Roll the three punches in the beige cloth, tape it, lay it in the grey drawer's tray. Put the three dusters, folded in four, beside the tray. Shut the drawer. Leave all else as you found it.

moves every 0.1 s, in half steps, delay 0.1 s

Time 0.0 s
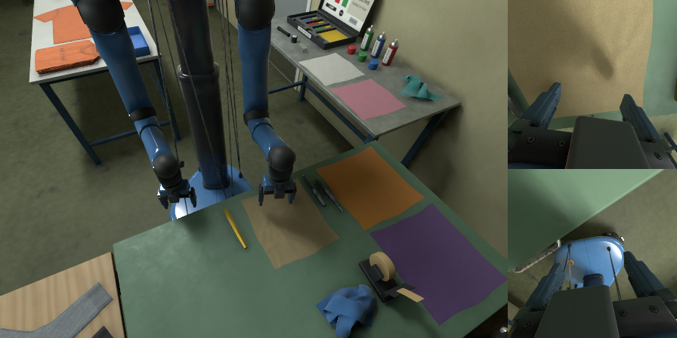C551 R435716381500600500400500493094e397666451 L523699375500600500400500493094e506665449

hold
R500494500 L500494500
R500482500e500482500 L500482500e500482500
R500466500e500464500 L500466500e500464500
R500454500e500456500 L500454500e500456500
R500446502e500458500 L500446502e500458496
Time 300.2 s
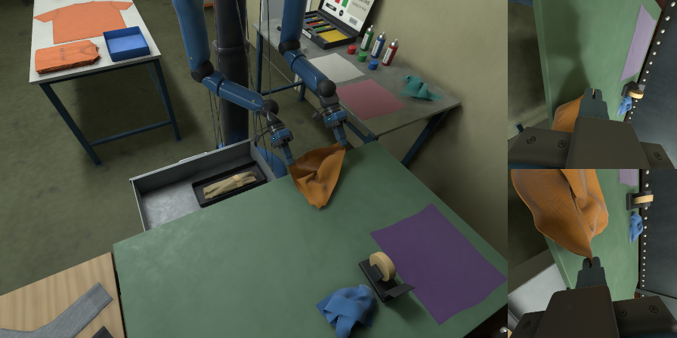C551 R540692413535556425523417449002e452646497 L595689435532563429522423440002e545646550

R498454482513500506500 L506468496500496506500
R495454484509500505500 L505458491505498504500
R493454483507500504500 L506452489508500503500
R493452483507500504500 L504452489509500503500
R493452483507502504500 L504452487509500505500
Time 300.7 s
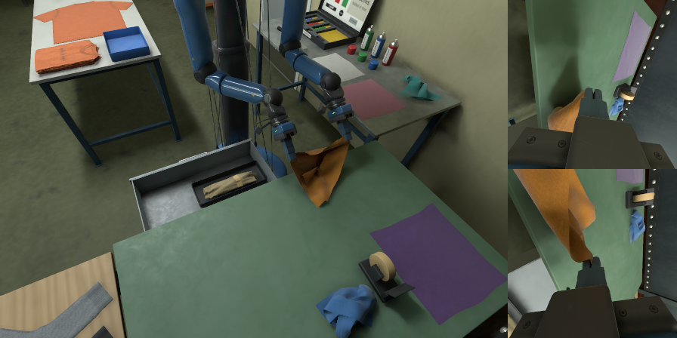C551 R539680408532565431527424441002e455646495 L597680434532565431527424441002e546646548

R495452484509502505500 L504452487507500504500
R495454484509500503500 L506452487507500504500
R496452482508500503500 L506454489509500503500
R493452483507500504500 L506452489509500503500
R493450483507500504500 L504452489507500504500
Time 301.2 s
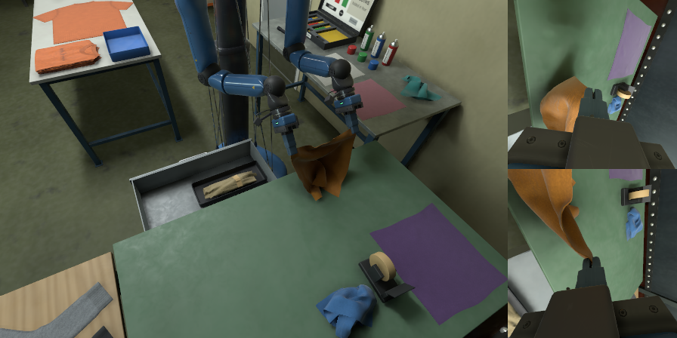C551 R538667403530571437530430435002e461645490 L598667431529572436530430435002e550646539

R492452485506500502500 L500452487505500504500
R490450486504500501500 L496450488504500501500
R490450486504500501500 L493450489504500501500
R490450486503500503500 L493450489
R492450487503500503500 L494450487504500501500
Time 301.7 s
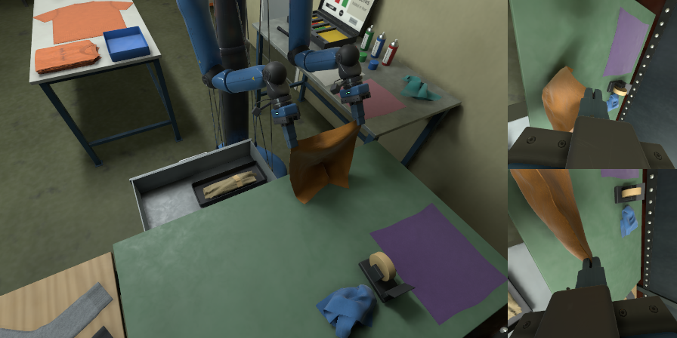C551 R535653399528575440531434432002e466643484 L598653427527575440531434432002e554644529

R492452487504500501500 L494450487
R490450486504502501500 L494450487504500501500
R490450486 L494450487503500503500
R491450489504500501500 L493450489503500503500
R491452489 L495452490
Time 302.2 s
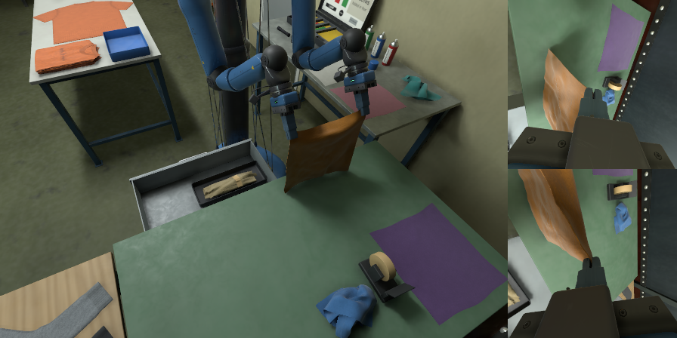C551 R533639395526577442532436430002e472640476 L596640424526577442532437430002e557641518

R491460489501500503500 L496460492502500501500
R494472492501500503500 L496472494
R499486497502500501500 L497486497502500501500
R500494500
L500498500
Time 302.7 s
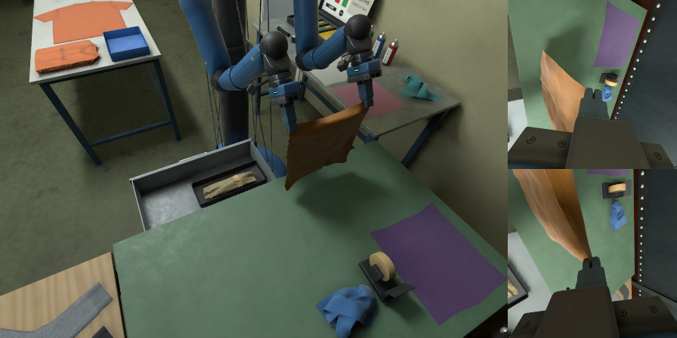C551 R531631393526579444533438429002e476637470 L595631422525579444533438428002e560638510

hold
hold
hold
hold
hold
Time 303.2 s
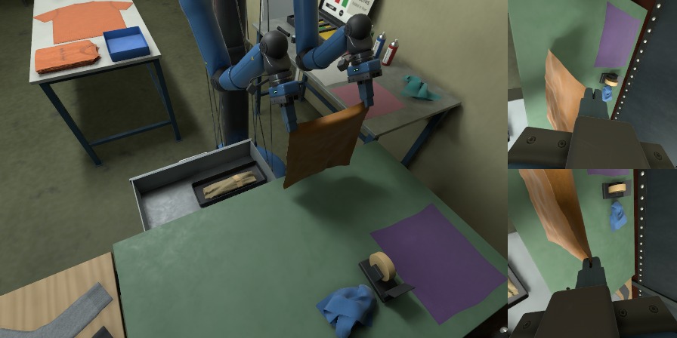C551 R531630393526579444533438428002e476637470 L595630422525579444533438428002e560638510

hold
hold
hold
hold
hold
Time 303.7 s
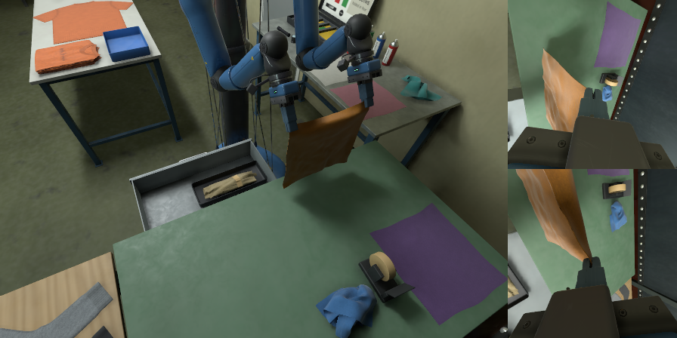C551 R531630393526579444533438428002e476637470 L595630422525579444533438428002e560638510

hold
hold
hold
hold
hold
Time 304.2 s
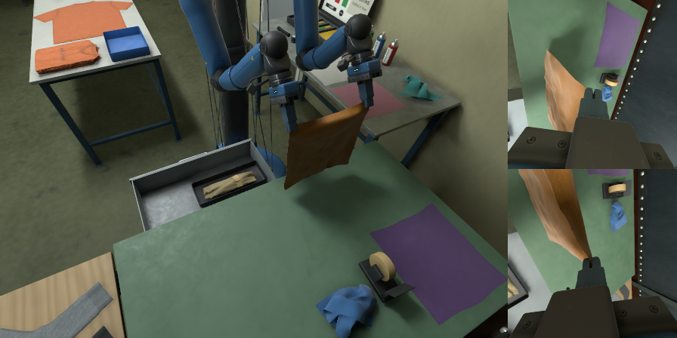C551 R531630393526579444533438428002e476637470 L595630422525579444533438428002e560638510

hold
hold
hold
hold
hold
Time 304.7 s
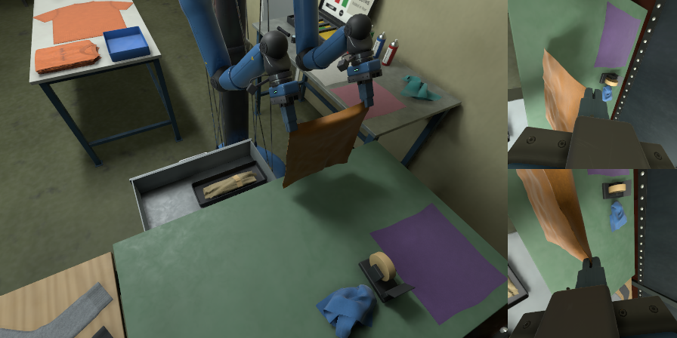C551 R531630393526579444533438428002e476637470 L595630422525579444533438428002e560638510

hold
hold
hold
hold
hold
